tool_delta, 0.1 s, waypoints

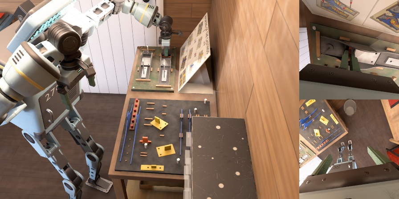R -249 634 676, 0 100 0, -47 0 -88, 110. L 55 1073 1484, 0 100 0, -10 0 -99, 7. Base. Camera 1124, -3 70 71, 100 5 0

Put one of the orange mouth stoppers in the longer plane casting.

R500499500 L500500500500500500510 B500500500
